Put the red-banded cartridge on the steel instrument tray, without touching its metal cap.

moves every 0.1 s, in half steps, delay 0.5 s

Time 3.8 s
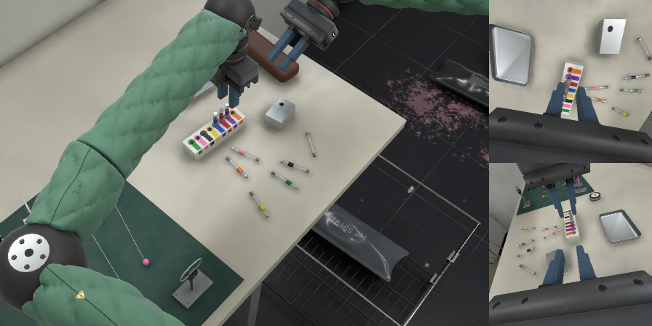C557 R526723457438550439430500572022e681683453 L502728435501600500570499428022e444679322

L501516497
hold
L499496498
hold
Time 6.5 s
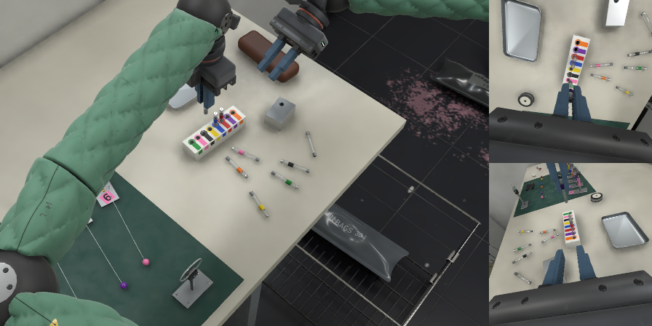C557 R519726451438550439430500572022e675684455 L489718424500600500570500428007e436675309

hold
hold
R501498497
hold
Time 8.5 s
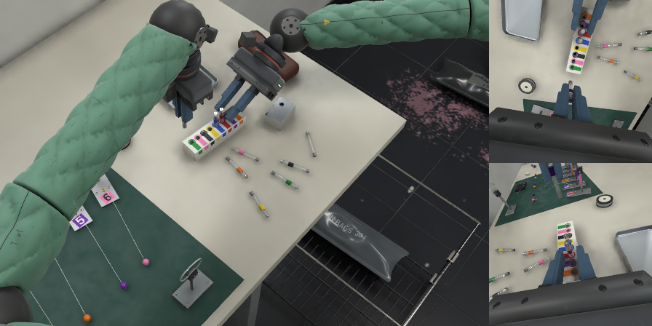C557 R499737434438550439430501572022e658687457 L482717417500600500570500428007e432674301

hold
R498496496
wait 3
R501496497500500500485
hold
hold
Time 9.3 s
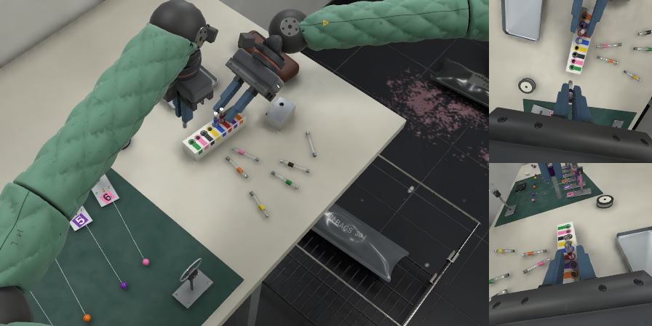C557 R499737434438550439430501572022e657687457 L482717417500600500570500428007e432674301

hold
R499488498
R499472498503500501497
R501456497e492484502
R504448498e491478500 Le504506509
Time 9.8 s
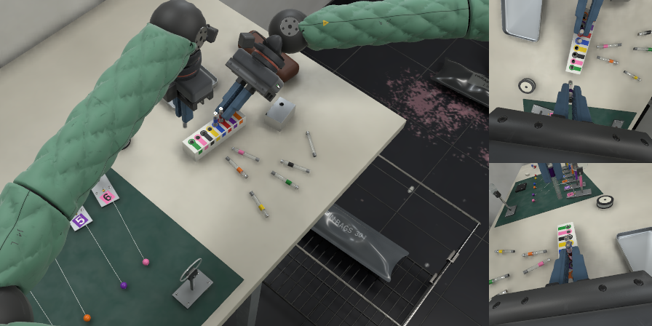C557 R499737434438550439430501572008e657687457 L482717417500600500570500428007e432674301

R518452514 Le503518512
R543464539499500498500
R562476559
R572490568
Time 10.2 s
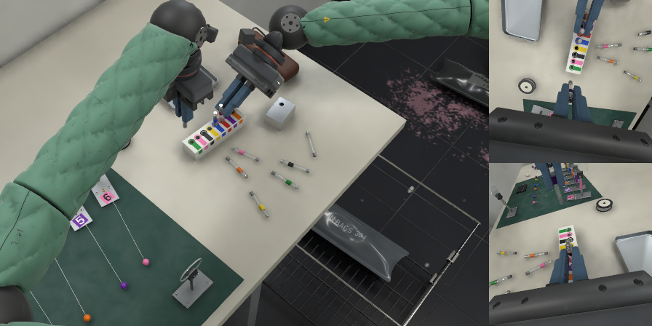C557 R499733434438550440430499572008e657686457 L482717417500600500570500428007e432674301

R572490568 L507498505
R572494568500500500500 L518498516
R560496556 L533498528
R542496537e513506500 L547496542e533502560
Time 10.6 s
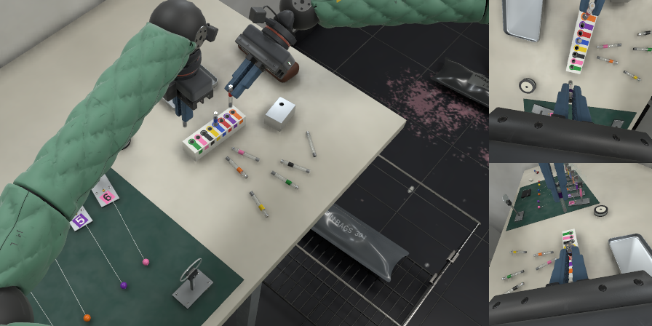C557 R505724440438550440430500572008e662680457 L482717417500600500570500428007e432675301

R525494524e504500500 L556498553e542498573
R509494509 L562498557e546504578
L555506551e543512571
L539528535e531524552
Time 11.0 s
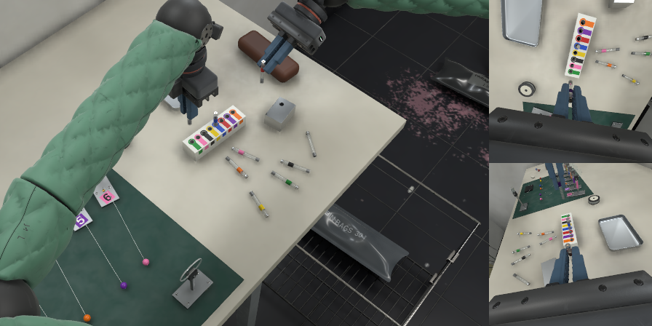C557 R521723455438550440431500572008e676683455 L485717420500600500570500428007e433675304

L522538518e519528531
L509540505e510530517
L502532499e508524512
L501520497
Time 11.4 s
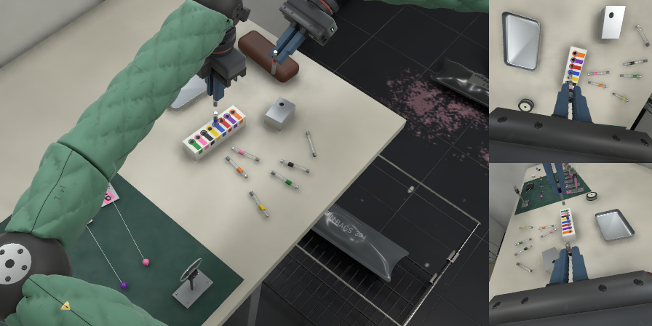C557 R526723460438550440430500572008e680682454 L497718432500600500570500428007e441674317

Re487504504 L501514497
L501512497e503518507
R500498496 L500510496e506522508
Re487510504
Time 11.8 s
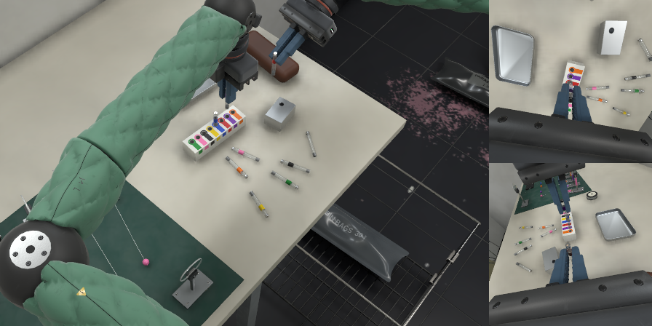C557 R525723460438550440430500572008e680682454 L502727436500600500570500428007e444678323

Le508506512
hold
hold
hold
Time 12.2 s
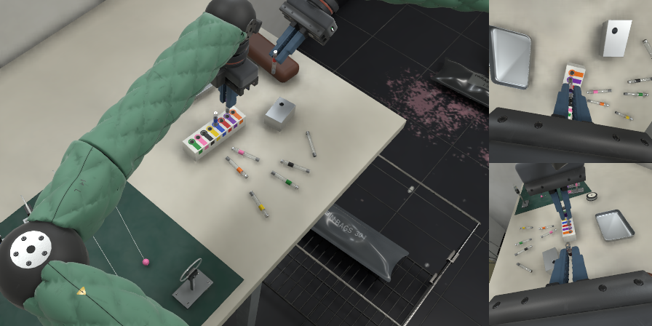C557 R526723460438550440430500572008e680682454 L502730436500600500570500428007e444679323

L499498498
L499500498
L500500500
L500502500
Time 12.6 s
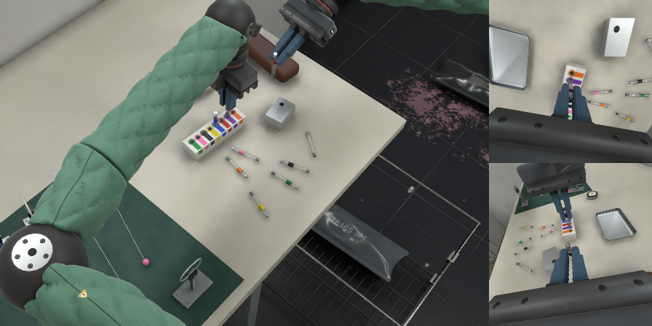C557 R525723460438550440430500572008e680684454 L502731436500600500570500428007e444681323

L499502498
L501502497
L501502497
L501502497
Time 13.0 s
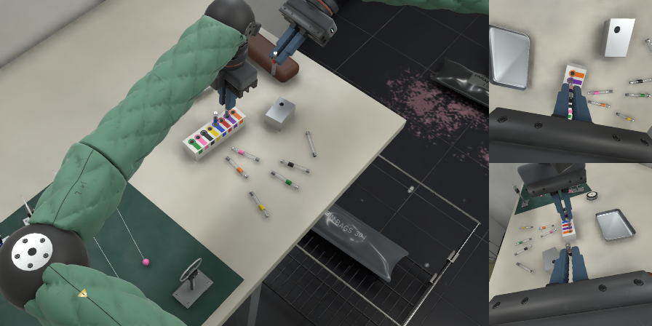C557 R526723460438550440430500572008e680683454 L502731436500600500570500428007e444680323

L499504498
L499508498
L499512498
L499498498
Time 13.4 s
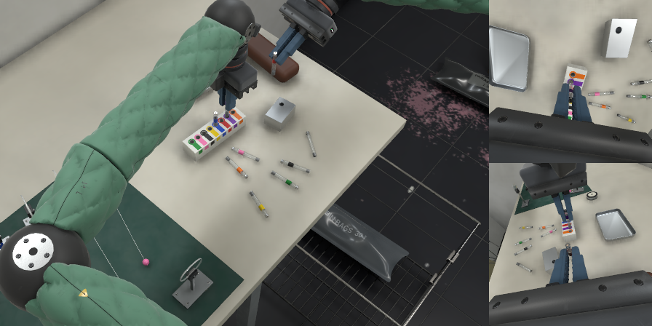C557 R526723460438550440430500572008e680683454 L502732436500600500570500428007e444681323

hold
hold
L500498496
hold
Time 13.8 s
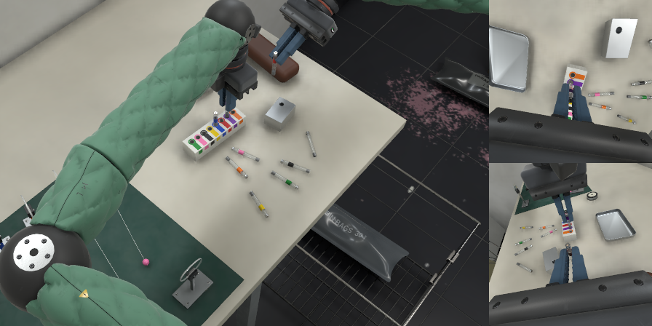C557 R526723460438550440430500572008e680683454 L502733436500600500570500428007e444681323

hold
hold
L500496496
L502494495
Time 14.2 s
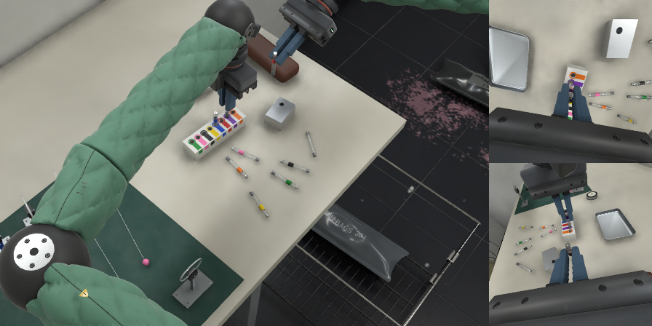C557 R525723460438550440430500572008e680684454 L502733437500600500570500428007e444682323

L500496496
hold
L499500498
L501502497
L501502497
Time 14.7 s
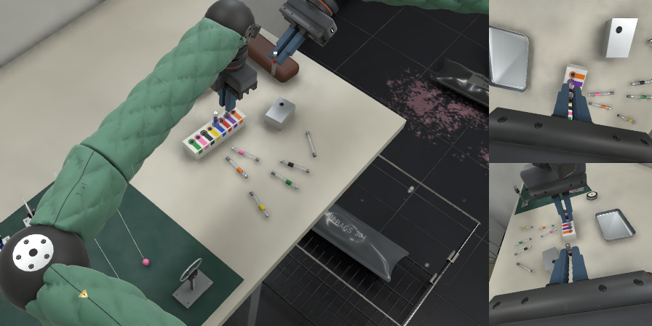C557 R526723460438550440430500572008e680683454 L502733436500600500570500428007e444682323

L499504498
L499506498
L501508497
L501508497
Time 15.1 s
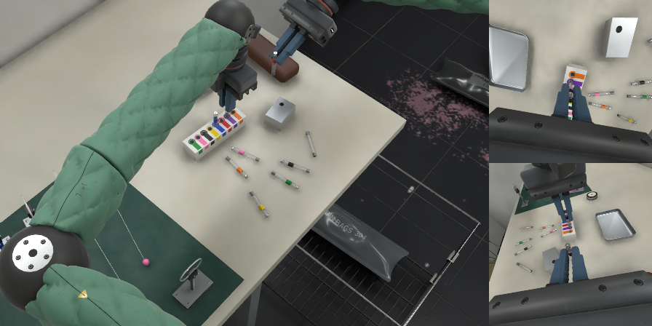C557 R526723460438550440430500572008e680683454 L502733436500600500570500428007e444682323

L500508496
L500508496
L499508498
L499508498
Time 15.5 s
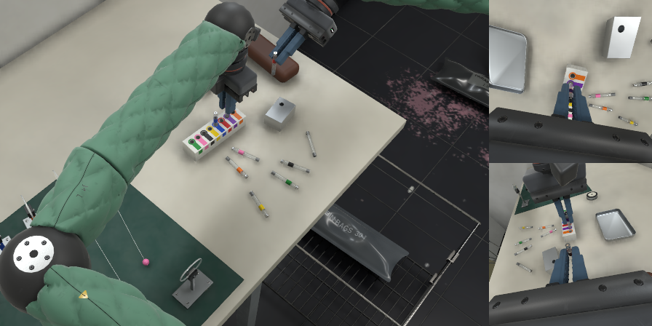C557 R526723460438550440430500572008e680683454 L502735436500600500570500428007e444683323

L501508497
hold
hold
hold
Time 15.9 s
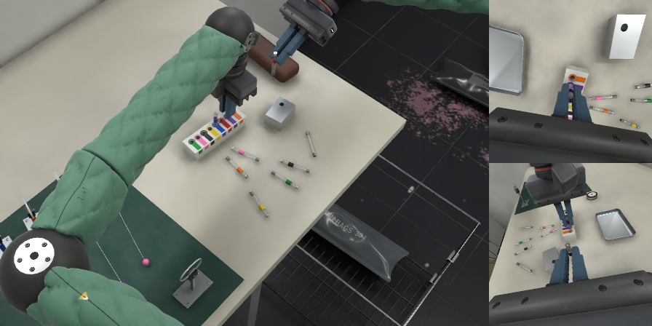C557 R526723460438550440430500572008e680683454 L502737436500600500570500428007e444684323

hold
hold
L500498496
hold
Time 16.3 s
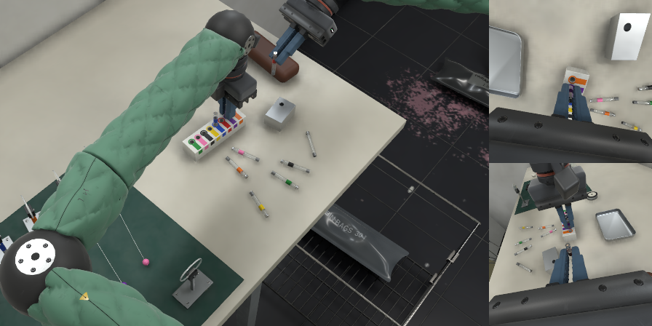C557 R526723460438550440430500572008e680683454 L502739436500600500570500428007e444685323

hold
hold
L501498497500500500512
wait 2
L499498498
L499488498
L501466497
L500444496e505480506
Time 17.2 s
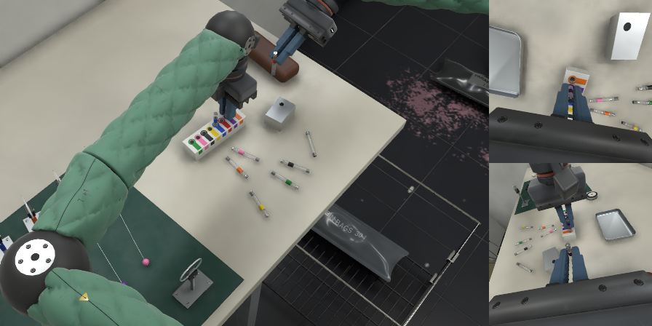C557 R526723460438550440430500572008e680683454 L502739436500600500570500428018e444685323

L499428494e504470505
R496498497504500498500 L491426480e497472493
R488500497510498493500 L476442454e480482467
R475502494519494489500 L461460428e467488445
R465502492528492484500 L452472414
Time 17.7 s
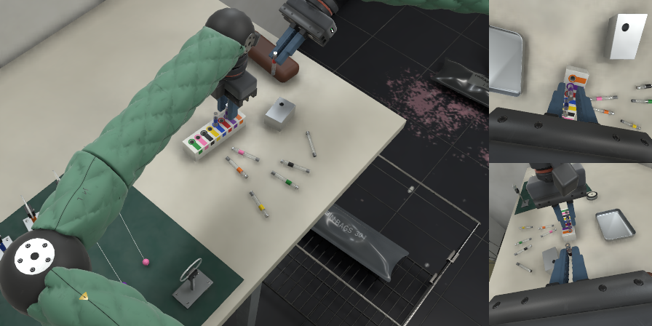C557 R525723460438550440430500572008e680683454 L502736436500600500570500428019e444684323

R459504493533492480500 L452480408
R454506496537490476500e410442507 L451480406
R454506497541488474500e400436504 L453482407
R453504498543488475500e393434498 L453482407
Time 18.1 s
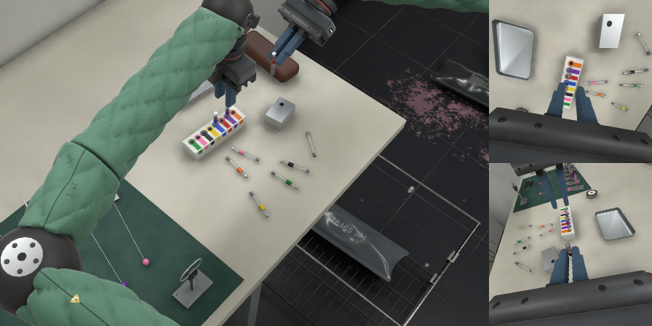C557 R524724460439553441430499571008e678682454 L499722431499600500570500428019e441677318

R451506499543490473500 L452486408
R449502500543490473500 L452482408
R451502499543488475500 L452484410
R451500499543488475500 L453484411e482504416
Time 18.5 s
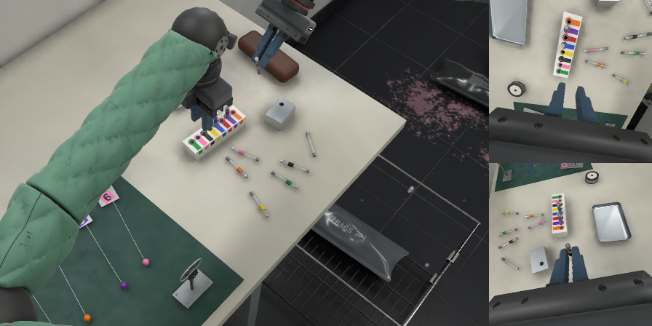C557 R516725459452574452425494565008e665672456 L489718412500600500570501428019e431675300

R451500499543488473500 L461486423e487502426
R451498499543488473500 L472488442e493502448
R452500501543488473500 L485494465
R451496504543488475500 L494494487
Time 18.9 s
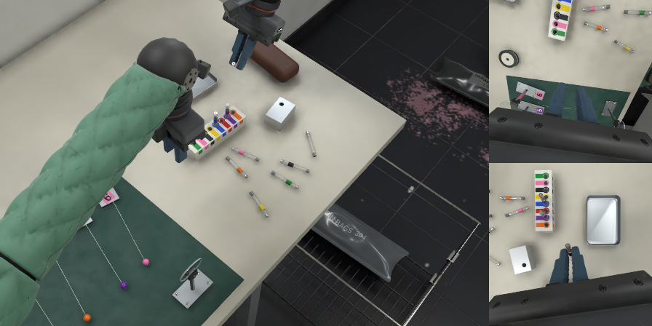C557 R505727459473593475418491556008e644657454 L478714392500600500570501428019e424675279

R452498501542490476500 L502496499
R453504500542490476500e374482440
R462518498534490479500
R472536498524492486500 L504496498
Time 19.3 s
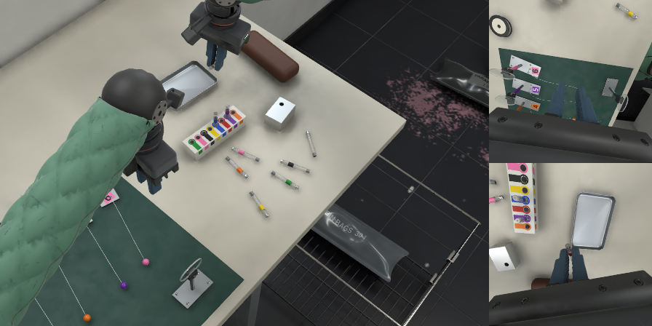C557 R493728459493600505411492545008e621644447 L469712375500600501570501428019e421675260

R487550500515496490500
R498544501
R502526499
R504510498
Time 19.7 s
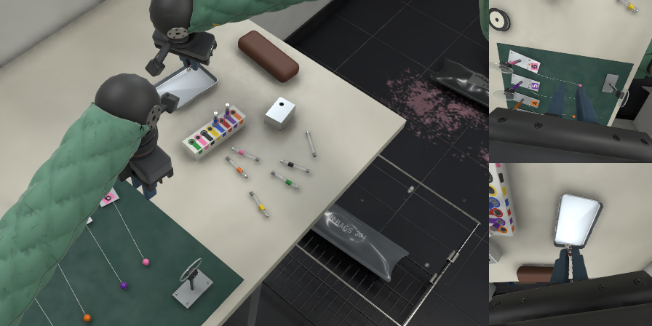C557 R482729460510593536406497535008e597635436 L468712374500600500570500428019e421675259

hold
hold
hold
R502498499
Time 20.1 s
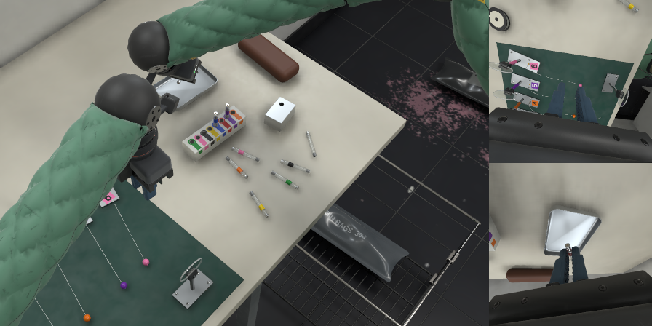C557 R478738460516586548405501531008e586638431 L468712374500600500570500428019e421675259

hold
R505498502 L505496502
L506496504
hold
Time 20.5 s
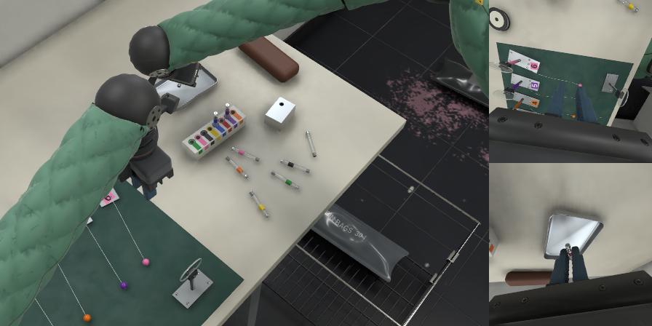C557 R478739460516587547405500531008e585639431 L468712373500600500570500428019e421675258

hold
hold
R504512498
R504524498e487544510
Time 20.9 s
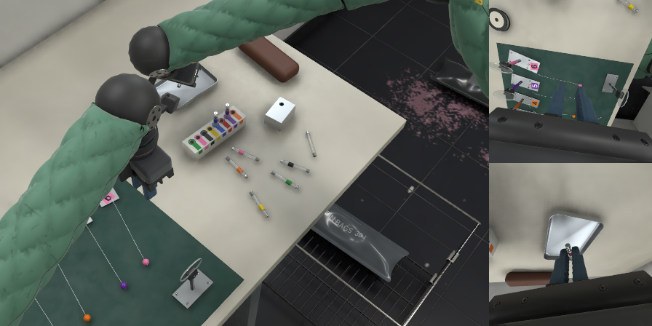C557 R478740460516587547405500531008e586639432 L468712374500600500570500428019e421675259

R503524501e490554516
R503518501e491548513
Re489534505
hold
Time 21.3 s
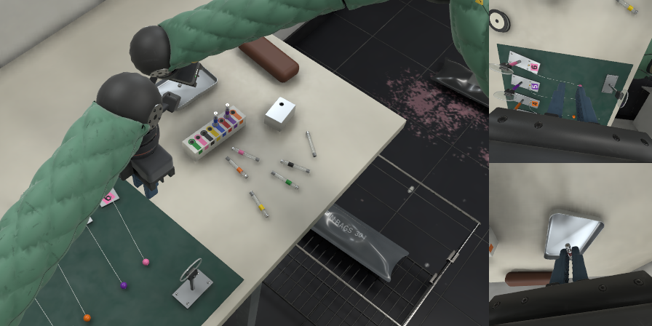C557 R478740460516587547405500531008e586639432 L469712374500600500570500428019e421675259

R502496499
hold
R504498500500500500514
hold
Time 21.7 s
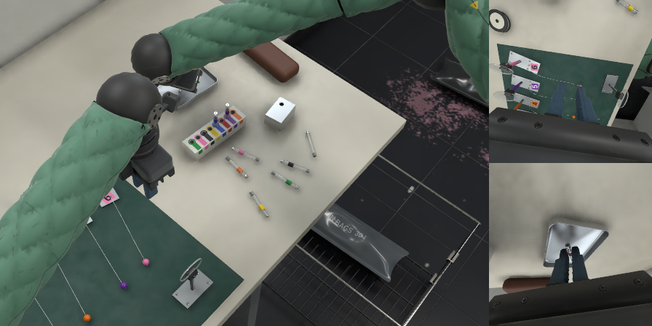C557 R478745460516587547405500531008e586645434 L469712374500600500570500428019e421675259

R502498499
hold
R502494499
R503476501
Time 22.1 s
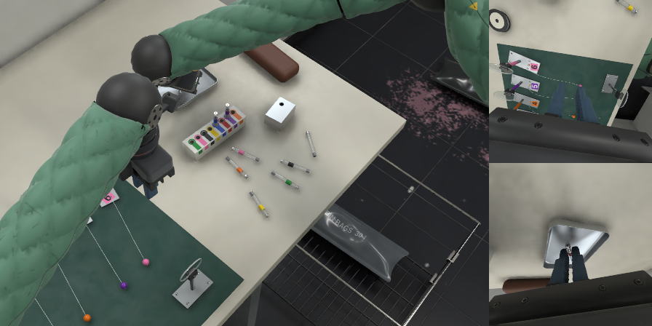C557 R478745460516587547405500531008e586646435 L469712374500600500570500428019e421675259

R504456498
R504436498
R504420498
R503414501
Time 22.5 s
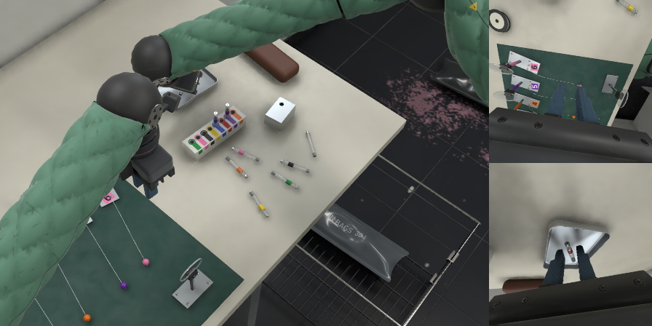C557 R478745460516587547405501531022e586646435 L469712374500600500570500428019e421675259

R503420501
R503434501 L503498501
R502454499e489490490
R503476501
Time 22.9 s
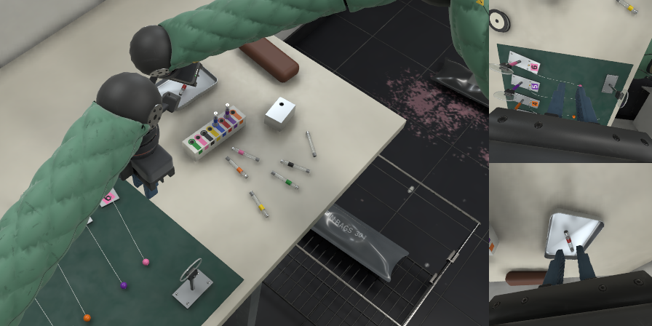C557 R478737460516587547405500531022e588642434 L469712374500600500570500428019e421675259

hold
R504498500
hold
hold
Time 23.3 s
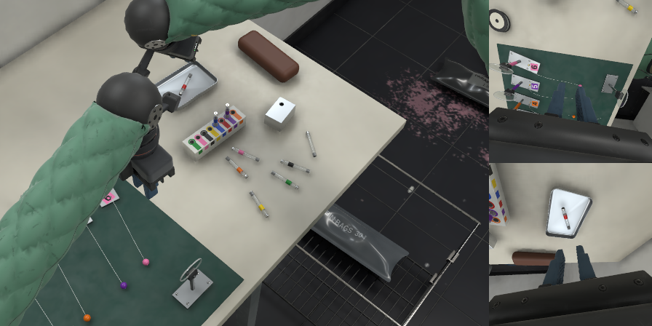C557 R478720460516587547405500531022e591635433 L469712374500600500570500428019e421675259

hold
R502496499
R502496499
R504496498
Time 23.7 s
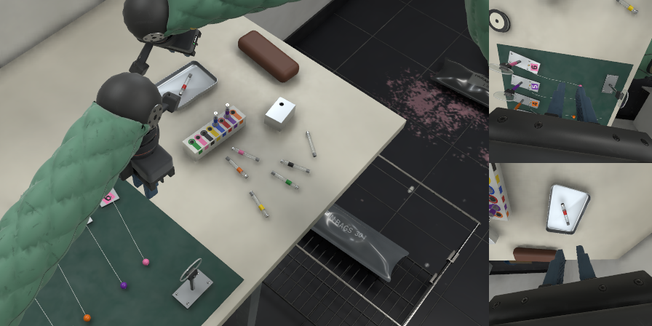C557 R478718460516587547405501531022e591633432 L469712374500600500570500428019e421675259

R504496498
hold
hold
hold
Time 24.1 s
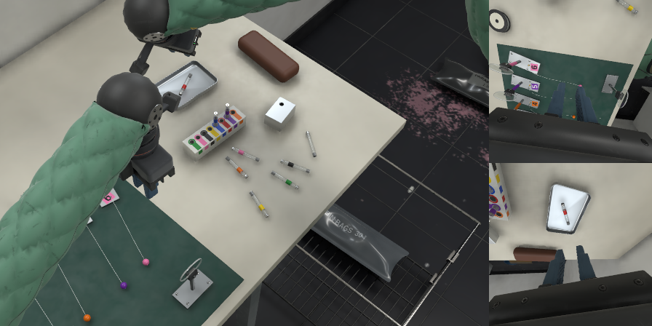C557 R478718460516587547405500531022e591633432 L469712374500600500570500428019e421675259

hold
hold
hold
hold
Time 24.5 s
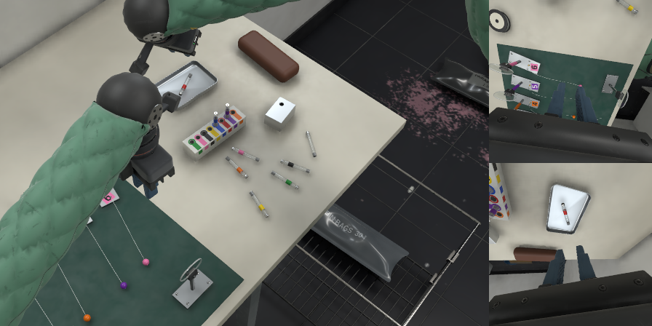C557 R478717460516587547405500531022e591632432 L469712374500600500570500428019e421675259

done
